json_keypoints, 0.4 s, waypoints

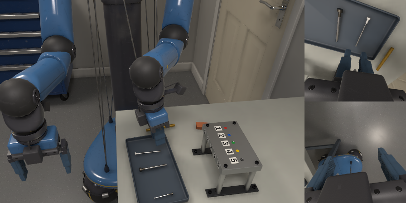R 571 -283 77, 0 0 -100, 0 -100 0, 94. L 514 15 71, 0 15 -99, -99 -12 -2, 20. Camera 1004 -116 595, -77 18 -61, 21 98 1
{"right": {"points": [571.3, -283.3, 197.4, 571.2, -226.4, 77.4, 571.3, -340.4, 77.5]}, "left": {"points": [514.5, -3.6, 189.6, 494.0, 12.4, 70.7, 534.1, 17.4, 71.3]}}

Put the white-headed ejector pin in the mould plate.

{"right": {"points": [571.2, -283.1, 197.4, 571.2, -226.2, 77.4, 571.3, -340.2, 77.5]}, "left": {"points": [503.6, -42.5, 166.5, 485.6, -0.8, 53.5, 526.0, -2.9, 53.6]}}
